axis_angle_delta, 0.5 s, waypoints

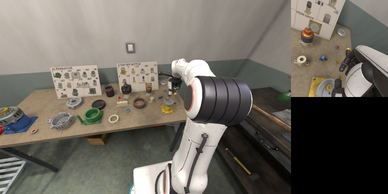R 617 -170 130, -18 8 -98, 89 -41 -20, 14, tips 24 42 155, 24 91 157, 9 62 104, -14 56 90, -30 56 83. Base. Camera 24 141 655, 74 -13 -66, -17 -98 0

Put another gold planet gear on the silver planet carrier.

position: 7.1 -4.3 -6.3; rotation: 0.00 -0.03 1.00 34.7; gripper: 1.3; thumb: 0.0 -0.1 0.0; index: 0.0 0.0 0.0; middle: 0.0 0.0 0.1; ring: 0.0 0.1 0.3; little: 0.0 -0.1 0.2
